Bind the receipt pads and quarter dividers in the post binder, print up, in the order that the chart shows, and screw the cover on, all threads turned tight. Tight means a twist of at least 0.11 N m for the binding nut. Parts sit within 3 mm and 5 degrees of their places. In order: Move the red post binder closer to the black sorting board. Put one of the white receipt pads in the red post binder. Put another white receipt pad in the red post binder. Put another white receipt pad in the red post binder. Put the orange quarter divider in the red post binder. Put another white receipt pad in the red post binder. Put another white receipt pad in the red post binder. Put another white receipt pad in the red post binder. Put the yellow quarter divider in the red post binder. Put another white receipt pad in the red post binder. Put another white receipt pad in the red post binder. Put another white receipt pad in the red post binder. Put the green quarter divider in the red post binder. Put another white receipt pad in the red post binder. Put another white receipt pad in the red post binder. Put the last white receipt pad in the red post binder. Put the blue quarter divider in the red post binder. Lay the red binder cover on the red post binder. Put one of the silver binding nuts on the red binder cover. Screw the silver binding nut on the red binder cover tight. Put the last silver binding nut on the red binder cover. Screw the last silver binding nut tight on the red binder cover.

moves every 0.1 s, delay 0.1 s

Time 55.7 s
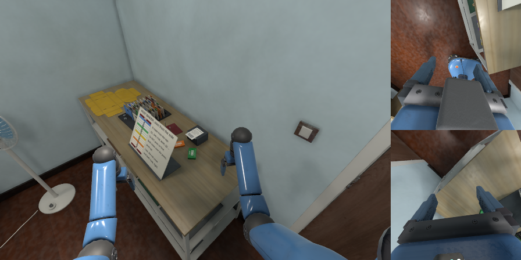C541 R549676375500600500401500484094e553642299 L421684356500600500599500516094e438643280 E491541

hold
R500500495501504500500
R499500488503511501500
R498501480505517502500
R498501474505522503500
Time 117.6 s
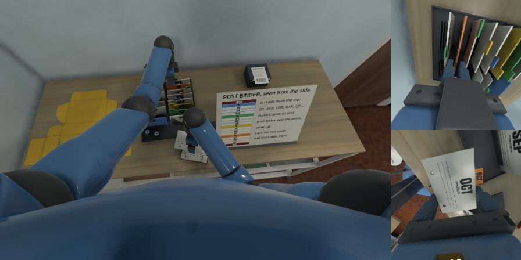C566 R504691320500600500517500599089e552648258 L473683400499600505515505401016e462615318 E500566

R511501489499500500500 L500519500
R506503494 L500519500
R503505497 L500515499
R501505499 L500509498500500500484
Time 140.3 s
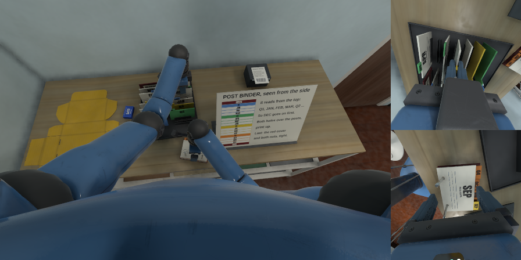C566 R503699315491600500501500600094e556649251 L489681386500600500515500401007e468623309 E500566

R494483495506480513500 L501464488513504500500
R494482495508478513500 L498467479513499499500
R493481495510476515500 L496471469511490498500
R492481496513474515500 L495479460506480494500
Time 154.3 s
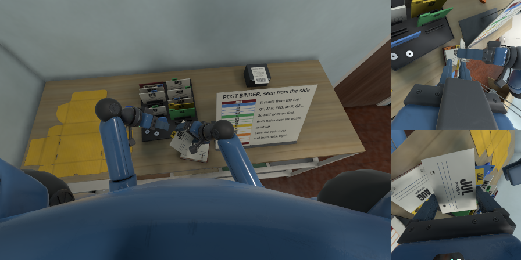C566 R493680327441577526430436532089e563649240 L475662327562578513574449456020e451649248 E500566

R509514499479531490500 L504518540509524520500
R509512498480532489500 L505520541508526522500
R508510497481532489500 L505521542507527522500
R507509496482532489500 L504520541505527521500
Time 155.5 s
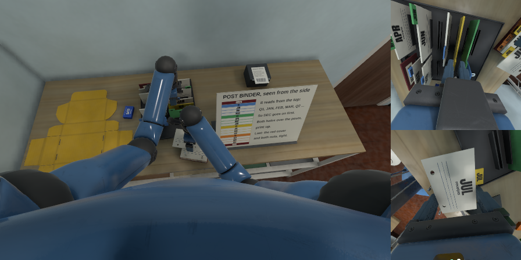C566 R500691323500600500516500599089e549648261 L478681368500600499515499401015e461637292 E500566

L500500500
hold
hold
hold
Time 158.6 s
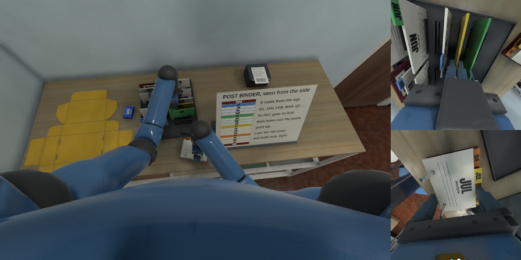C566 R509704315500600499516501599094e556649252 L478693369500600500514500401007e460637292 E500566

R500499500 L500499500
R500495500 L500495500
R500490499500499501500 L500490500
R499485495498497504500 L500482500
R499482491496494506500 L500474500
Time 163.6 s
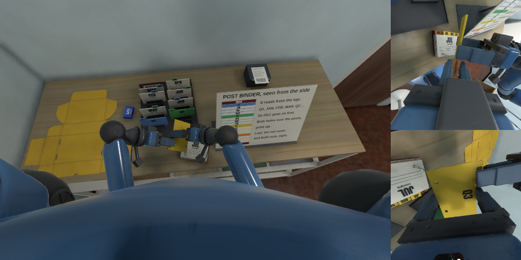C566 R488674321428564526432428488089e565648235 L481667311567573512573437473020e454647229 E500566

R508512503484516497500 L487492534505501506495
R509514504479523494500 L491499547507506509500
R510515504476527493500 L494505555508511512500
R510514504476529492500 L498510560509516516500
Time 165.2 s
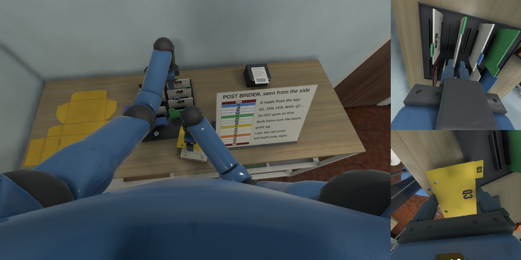C566 R500691323500600500516500599089e549648261 L474681392500600499515499401015e461620313 E500566

hold
hold
hold
hold
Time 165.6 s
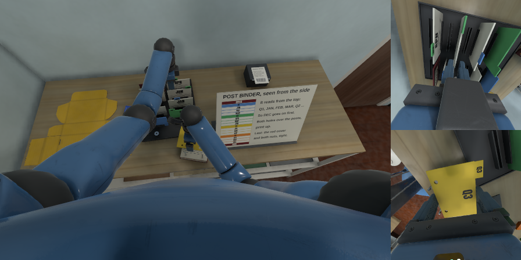C566 R501691323500600500516500599089e549648261 L474681392500600500515500401015e461621314 E500566

R503500493 L500503499500501500500
R506500485 L500506498
R507499483499500500500 L501511498
R506499486 L501516499
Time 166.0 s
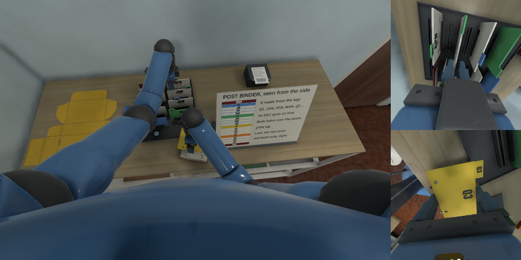C566 R502691320500600500516500599089e551648258 L474683392500600500514500401015e461621313 E500566

R504502491 L500519500
R502504495 L499519501
R501504498 L499514501
R500505499 L500508500500500499485
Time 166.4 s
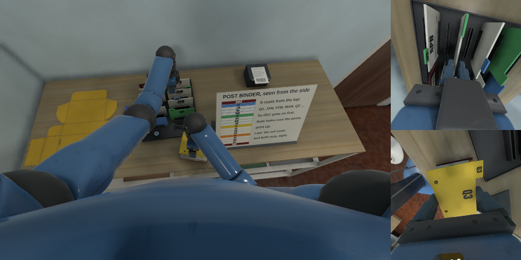C566 R504691316500600499516501599089e553649255 L474691392500600500514500401015e461620314 E500566

R500505500 L500503499
R500505500 L500501499
hold
hold
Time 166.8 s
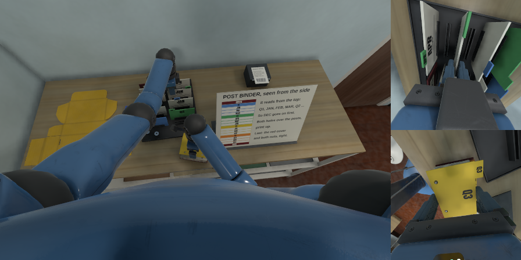C566 R504694316500600499516501599089e553649255 L474693392501600500514500401006e461619314 E500566

hold
hold
hold
R500506500
R500513500
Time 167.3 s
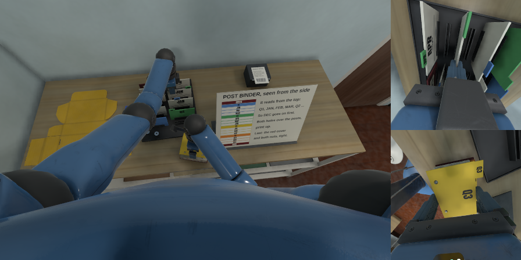C566 R504694316500600499516501599089e553649255 L474693392501600500514500401003e461619314 E500566

R500517500
R500518500
R500514500
R500509500500500500510
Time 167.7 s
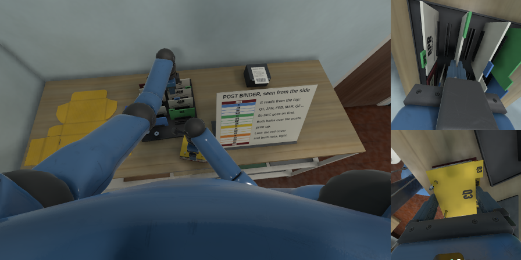C566 R504701316500600499516501599089e554649254 L474693392501600500514500401003e461619314 E500566

R500504500
hold
hold
hold
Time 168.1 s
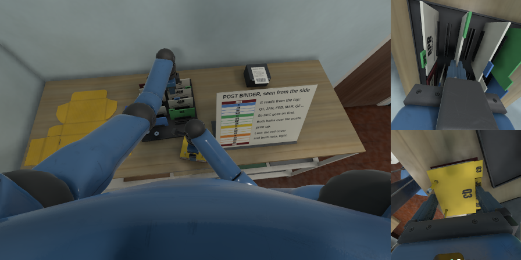C566 R504704316500600499516501599094e554649254 L474693392501600500514500401003e461619314 E500566

hold
L500499500
R500495500 L500495500
R500490500500499501500 L500489500
R499486499501496505500 L500481500
R498484497501492509500 L500474499
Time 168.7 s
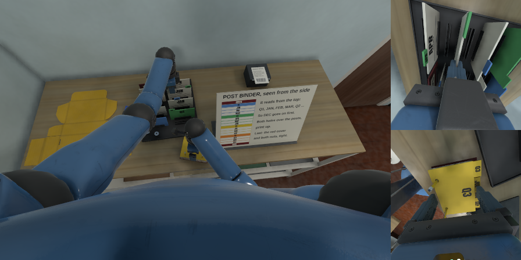C566 R504701316499600499515501599094e554649254 L474691392501600500514500401003e461620314 E500566

R497481496502488512500 L500466499
R497480496504486515500 L501461499501499500500
R497481497506484515500 L502465494505496498500
R498482498507483514500 L503471486510494495500
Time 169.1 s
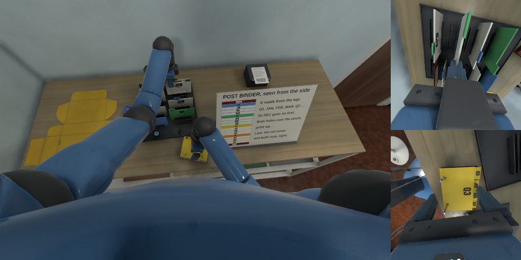C566 R503693315482598501499499600094e558649249 L474677392501600501515501401003e461622312 E500566

R498482499509483513500 L504475479514491492500
R497482500512482513500 L504478473515489489500
R497481500515480513500 L505480467515487487500
R497479502519478514500 L506483456511483483500
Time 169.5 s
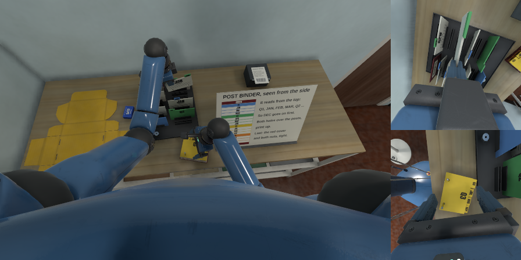C566 R502685314461592507474482595094e562649242 L476665383510597521529518406003e458635296 E500566

R497477503524476515500 L507487446506479479500
R497476503527477514500 L507495438498476476500
R495476504529478513500 L507502433490475474500
R493478505530479511500 L506509431484476474500
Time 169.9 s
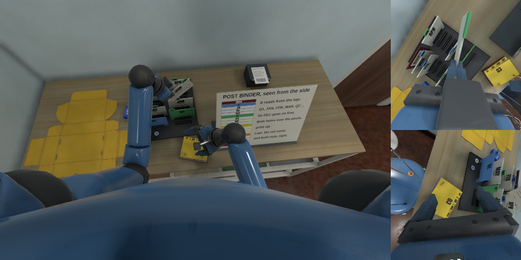C566 R500675316438576518452445569094e565647232 L479659361528589536561513422003e453646270 E500566

R493481505530481508500 L506514431480478474500
R491486505528483503500 L506517433477481474500
R489492505526483498500 L506518436475484476500
R487501505522483490500 L505516444476488480500
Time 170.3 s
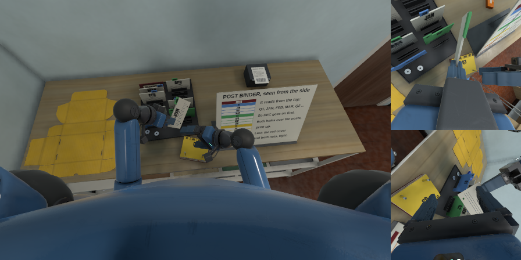C566 R497667318423558527447418522094e565646226 L481664331551582526579467449003e451649243 E500566

R486508505517485485500 L504513456481492484500
R487509505510491489500 L503508475489495491500
R491508503 L501503492495498497500
hold
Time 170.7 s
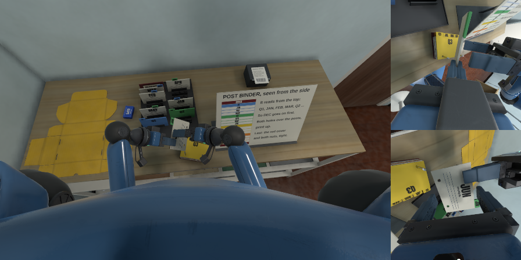C566 R491669320427563527433427488094e565648232 L483670312567573513573438473003e453647228 E500566

hold
R500500500500500500500
R500500500
hold
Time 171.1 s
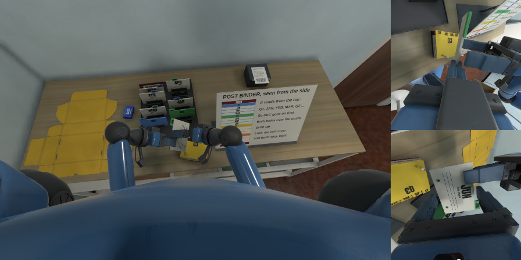C566 R490670320427563527433427488094e565648233 L483670312567573512573437474003e453647228 E500566

hold
R498501502499500500500
R496503503499499500500
R493506503
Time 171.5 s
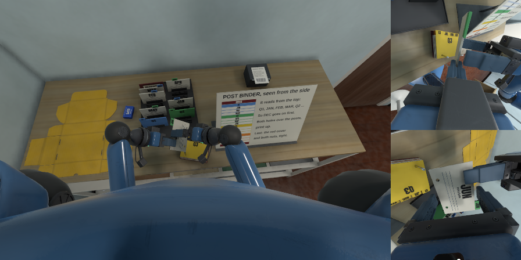C566 R490671321427563526433427488094e565648234 L483670312567573512573437474003e453647228 E500566

R492507503500500500460
R494504502500500500460
R498501500500500500460
R500500500500500500490
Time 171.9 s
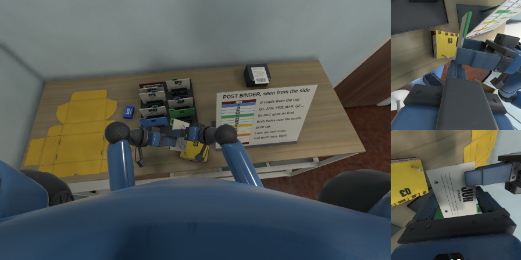C566 R487673322427563525433427488089e565648236 L483670312567573512573437474003e453647228 E500566

R500500500500500500490 L501500499500500500517
R500500500500500500490
hold
L500500500
hold
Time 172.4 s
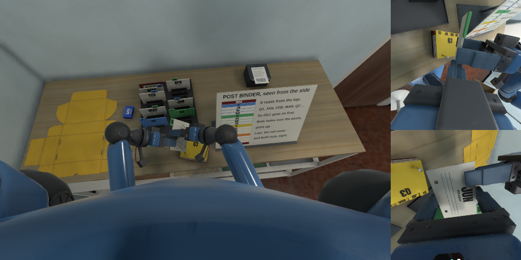C566 R487673322427563525433427488089e565648236 L483670312567573512573437474004e453647228 E500566

hold
L499499500
R502501500 L496496499
R503502500 L493492499
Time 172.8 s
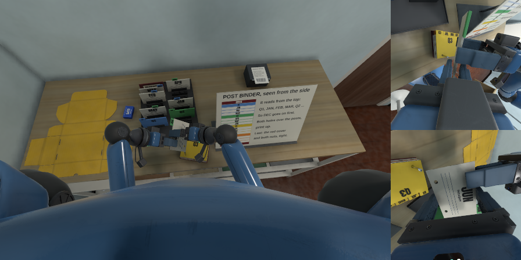C566 R487673322427563525433427488089e565648236 L483670312567573512573437474020e453647228 E500566

R504504500 L489487498
R506506501498502499500 L485485499501501501500
R508510502491508498500 L483491508504505505500
R508512503484516496500 L483500519506509511494
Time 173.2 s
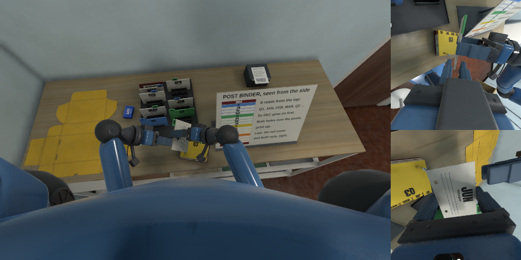C566 R489675322428565525432427492089e565648235 L477664312566574512574439471020e455647230 E500566

R509514504479523494500 L483506529508513515500
R510514504477527493500 L484509535510516517500
R510514504477529492500 L485512540511519517500
R509513502477530491500 L485514542511521518500
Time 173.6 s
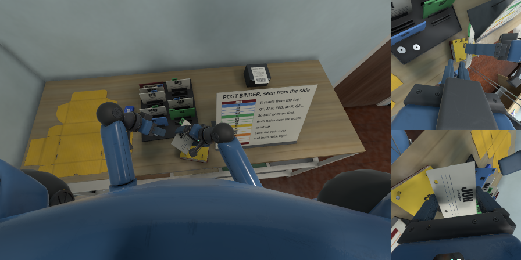C566 R493682324444579526432439539089e564648238 L470667325550586510576461448014e451649244 E500566

R509512501479531490500 L485515543509523519500
R509511501480531489500 L485516543507525519500
R508510501481532489500 L485515542504526518500
R507508500482532488500 L486514541503526517500
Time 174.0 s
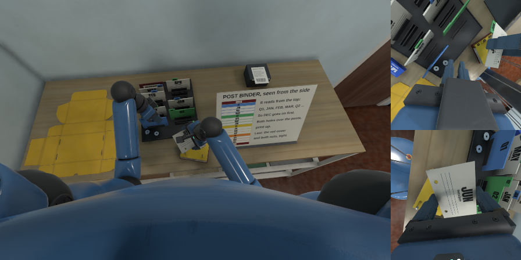C566 R497687324468593519454468583089e560649247 L463674344528596507558488420014e450648263 E500566

R506507498484533488500 L486513539502525516500
R505506497486533488500 L487512536500524515500
R504504497488530489500 L489509530499521512500
R503502498491525491500 L490507524500516510500
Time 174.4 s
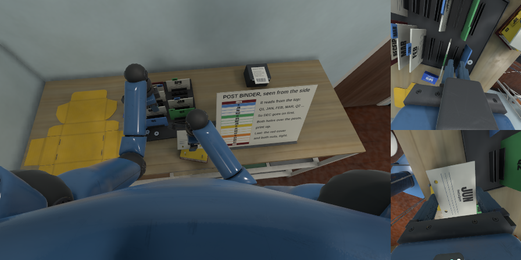C566 R500690323493600506498494600089e552649256 L457680361507600500525498403014e451643281 E500566

R502501499495515495500 L494504513500509506500
hold
L500500499501500500500
hold
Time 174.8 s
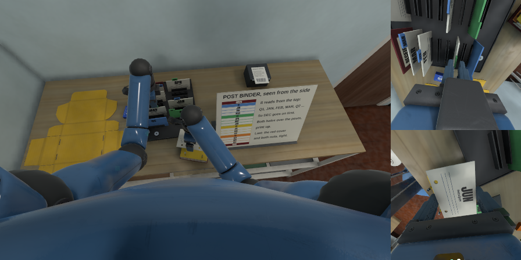C566 R501691323500600500516500599089e549648261 L455681365500600499514499401014e452640288 E500566

hold
L500500500
hold
hold
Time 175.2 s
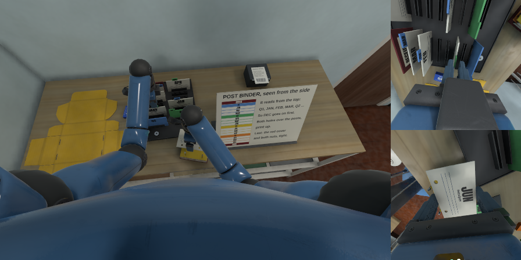C566 R501691323499600500516500599089e549648261 L455681366500600500514500401014e452640288 E500566

R503499492 L501502500
R506499484 L501506501500499500500
R507500483500500499500 L501511500
R507500486 L501516500
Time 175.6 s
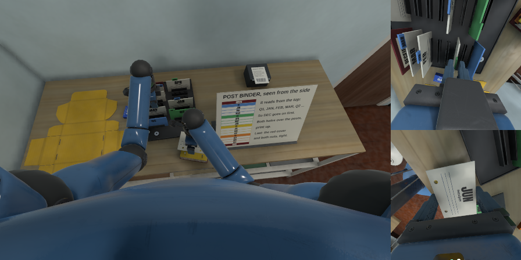C566 R502691319499600500516500599089e551648258 L455683366500600500515500401014e452640288 E500566

R505502491 L500520500
R502503495 L500519500
R501505498 L500514500
R500505499 L500508500500500500486
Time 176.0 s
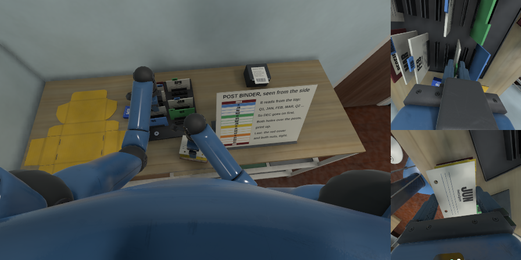C566 R504691316500600500516500599089e553649255 L455691366500600500515500401014e452641287 E500566

R500505500
R500505500 L500500500
hold
hold
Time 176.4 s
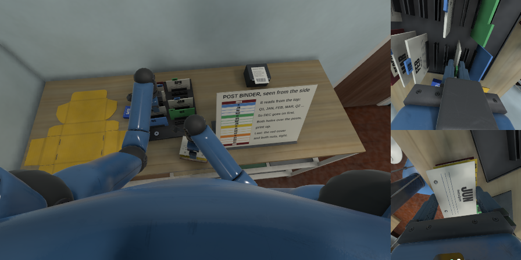C566 R504694316500600500516500599089e553649254 L455693366500600500515500401008e452641286 E500566

hold
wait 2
R500510499
R500519499
R500519500
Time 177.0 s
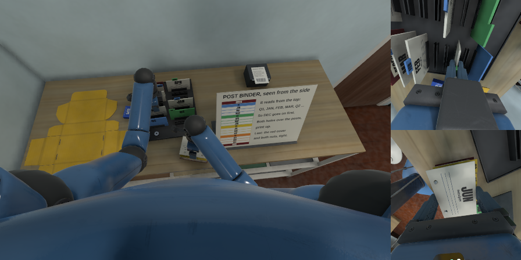C566 R504696316500600500516500599089e554649254 L455693366500600500515500401007e452641286 E500566

R500515500500500500510
R500508500
hold
hold
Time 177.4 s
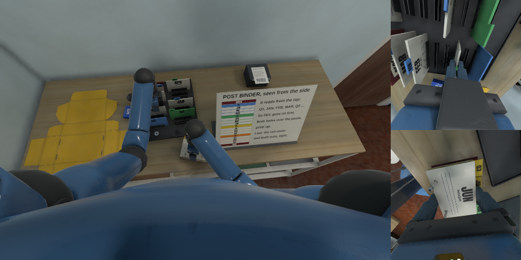C566 R504703315501600500516500599091e554649254 L455693366500600500515500401007e452641286 E500566

R500499499 L500499500
R500495499 L500495500
R500490499500499501500 L500489500
R499487499501494503500 L500481499
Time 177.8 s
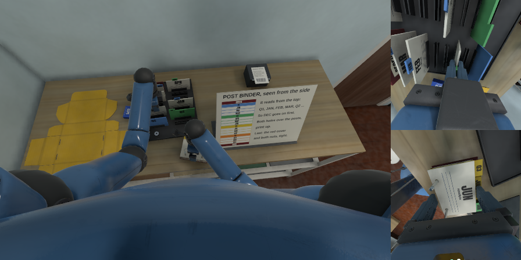C566 R504702315500600500516500599094e554649254 L455692366500600500515500401007e452641287 E500566

R497486497501488506500 L500474500
R496485496502482509500 L500466500
R495484495503478511500 L500461499501499501500
R494483495504475512500 L502462494507494504500
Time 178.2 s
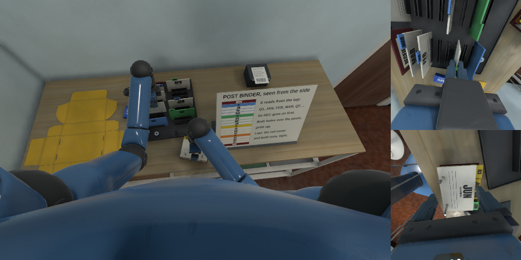C566 R503696314492600501499499600094e556649251 L455681366500600500515500401007e452640288 E500566

R493483495506473514500 L504467488513487506500
R492483495509472515500 L506472481515481506500
R492483495511472514500 L509476476514477503500
R492483497513471514500 L514482472512474496500
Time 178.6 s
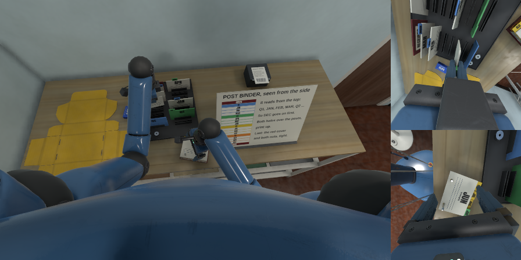C566 R500688312471596503461485591094e560649245 L457666361492598516532518407007e454643280 E500566

R492483499516471514500 L518489470510473489500
R492483500520471512500 L522497468504473481500
R492483501523472511500 L526503466499475473500
R492484502525473510500 L528507465494479468500
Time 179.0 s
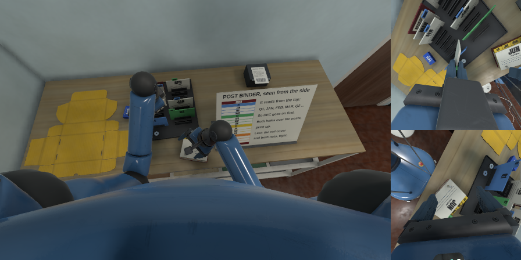C566 R496680312450586507432456559094e563649239 L465661348498596527569521430007e454647266 E500566

R493485502526474509500 L529509465490483466500
R494485503526478508500 L528510467488485466500
R494486505524483507500 L526509469486487466500
R495489507520491506500 L523507474485488468500
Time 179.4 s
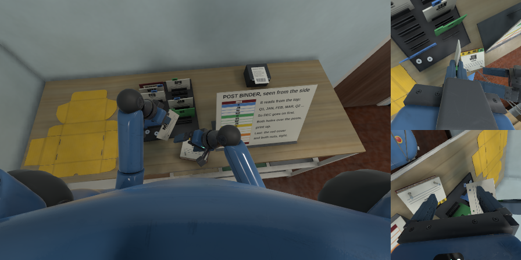C566 R493673313434573516427432508094e566648233 L477664333537591519585475453007e451649252 E500566

R495492508514499506500 L518504481486489473500
R494498505507501504500 L510502490492494484500
R494503503 L503501497497498494500
R496503502
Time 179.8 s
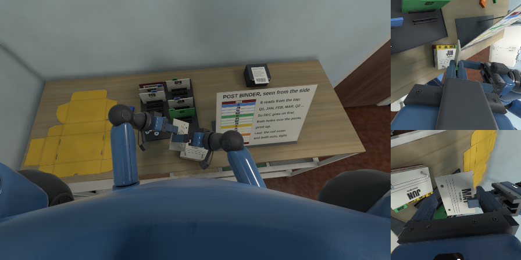C566 R491670316427563526433427488094e568647229 L484666325567573512574438473007e451649243 E500566

hold
hold
R500500500
L500499499
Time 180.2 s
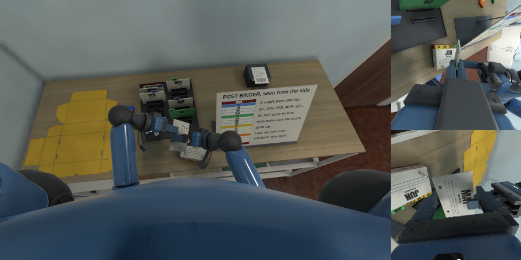C566 R490671316427563526433427488094e568647230 L485666325567573512573437474007e451649242 E500566

hold
hold
hold
R498502501
R496504501
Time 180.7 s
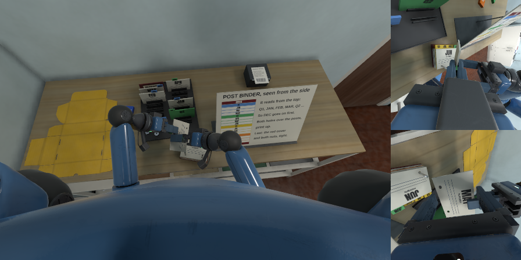C566 R489671316427563526433427488094e568647230 L485666325567573512573437474007e451649242 E500566

R494506502
R492507502499500500460
R495504502499500500460
R498501501500500500460
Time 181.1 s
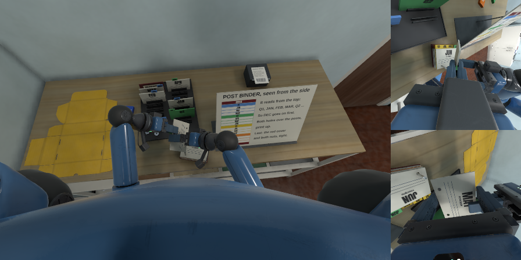C566 R487674317427563526433427488094e567647232 L485666325567573512573437474007e451649242 E500566

R500500500
R500500499500500500460
R500500499500500500490
R500500500500500500490 L500500500500500500513
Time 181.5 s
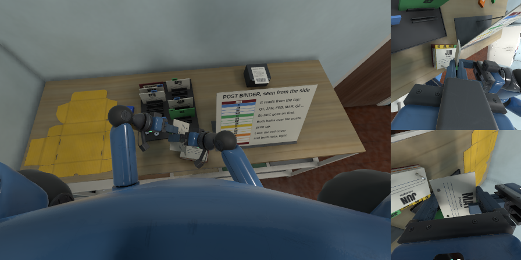C566 R486674317427563526433427488089e567647232 L485666325567573512573437474007e451649242 E500566

R500500500500500500490
hold
hold
hold
hold
